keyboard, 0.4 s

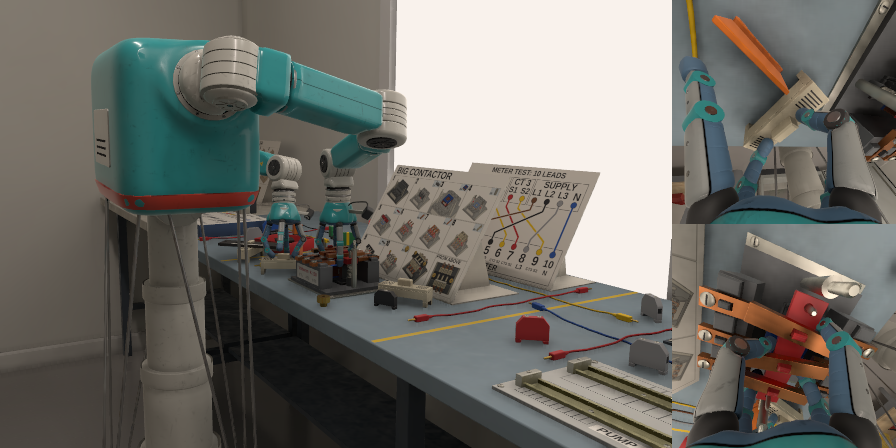R 7 309 1519, 1 100 -2, -100 1 -8, 27, tips 0 -20 123, 47 0 129, 0 21 122, -47 0 127. L -130 330 1640, 1 97 -25, 100 -1 -2, 40, tips 0 26 123, 92 0 112, 0 -27 123, -92 0 112. Base. Camera 381, 0 15 99, 100 0 0

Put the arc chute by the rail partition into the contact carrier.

R> d1 w1 z8 thumb 0 -9 2 index 5 0 0 middle 0 10 2 ring -5 0 0 L> x29 thumb 0 -10 -6 index -2 0 2 middle 0 14 -8 ring 2 0 2
